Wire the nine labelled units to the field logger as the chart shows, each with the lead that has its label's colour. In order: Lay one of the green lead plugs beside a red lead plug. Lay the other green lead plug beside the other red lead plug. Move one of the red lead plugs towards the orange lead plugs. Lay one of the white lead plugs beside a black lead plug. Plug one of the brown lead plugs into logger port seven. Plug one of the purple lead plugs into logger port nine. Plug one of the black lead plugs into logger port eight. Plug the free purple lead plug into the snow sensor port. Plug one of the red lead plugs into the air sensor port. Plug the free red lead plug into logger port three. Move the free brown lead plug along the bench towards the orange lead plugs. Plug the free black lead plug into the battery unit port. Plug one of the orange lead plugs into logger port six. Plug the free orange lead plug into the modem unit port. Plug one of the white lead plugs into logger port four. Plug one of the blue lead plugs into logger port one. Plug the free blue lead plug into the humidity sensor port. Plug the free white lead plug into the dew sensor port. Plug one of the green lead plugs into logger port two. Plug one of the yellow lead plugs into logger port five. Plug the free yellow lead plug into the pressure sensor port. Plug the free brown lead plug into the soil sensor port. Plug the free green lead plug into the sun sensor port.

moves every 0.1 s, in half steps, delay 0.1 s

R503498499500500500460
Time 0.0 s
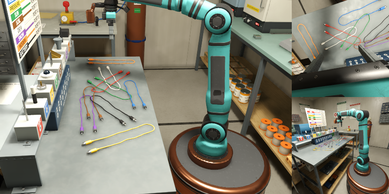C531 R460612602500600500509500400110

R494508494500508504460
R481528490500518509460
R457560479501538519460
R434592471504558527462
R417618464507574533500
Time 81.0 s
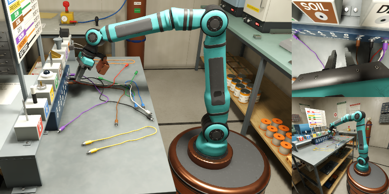C531 R422653546459589478452500588025

R534490318505434491500
R531502319506434492500
R526522325506438492500
R516550352506448494500
R504572386502460496500
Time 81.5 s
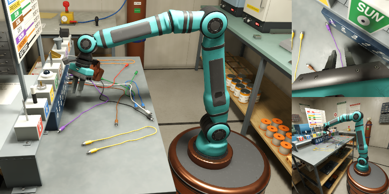C531 R428653508478592468418500557025

R496574432501476498500
R491562466500486500500
R495534488
hold
hold
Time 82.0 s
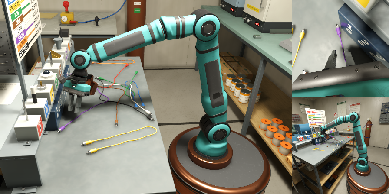C531 R428666497484593466410500544025

R502498501
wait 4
R501498503
hold
hold
hold
R500512500
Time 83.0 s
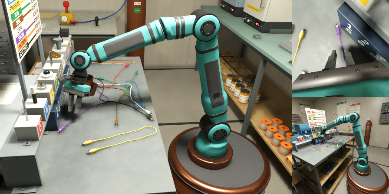C531 R427667497484593466410500544025

R497528501
R496546500
R493552501
R493546501
R496534500
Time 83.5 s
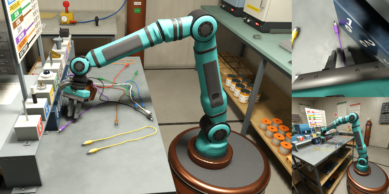C531 R426674497484593466410500544025

hold
R500504500
R502498501
R502498501500498500474
R502498501
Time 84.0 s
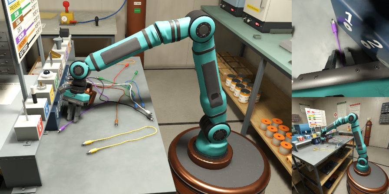C531 R426678497484593466410500544025

hold
hold
R503496499
R511494497
R523492494500498500500
R542490489500494500500
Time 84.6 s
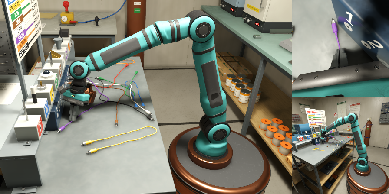C531 R426678496484593466410500543003

R556488485500492500500
R562492481500492500500
R562498481500492500500
R554502484500492500500
R546506486
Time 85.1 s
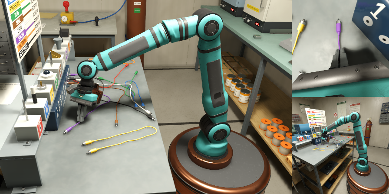C531 R437676493485593465408500539003

R533504490501494498500
R523504494
R513500498
hold
hold
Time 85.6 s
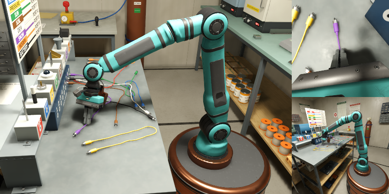C531 R443678491487593465406500535003

hold
hold
hold
R502498501
hold
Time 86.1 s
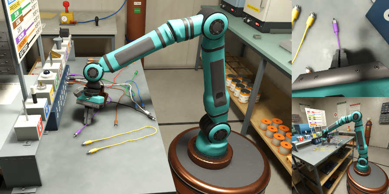C531 R443678491487593465406500535003

hold
hold
hold
hold
hold
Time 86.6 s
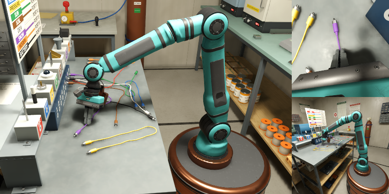C531 R444678491487593465406500535003

hold
hold
hold
hold
hold
